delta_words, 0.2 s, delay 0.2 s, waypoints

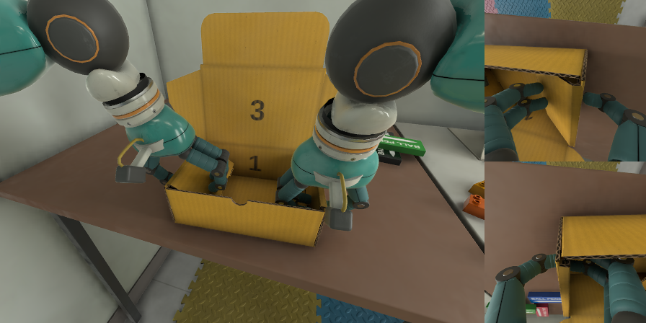R 109 241 225, 6 96 27, -98 1 18, 4, tips 0 -12 128, 12 10 130, -12 9 131. L -76 227 269, 29 93 21, -94 23 27, 50, tips 0 33 130, 12 -37 132, -12 -32 131. Base. Head 13 34. Camera 1048, 0 56 83, 100 0 0

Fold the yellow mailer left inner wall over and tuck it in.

R right 0 tipaway 0 close 4t500513492i500492495m500485490 L right 5 down 14 near 2 tipaway 2 ccw 3 tipleft 12 close 2t500502501i500506499m500504500 B500500500 E497500
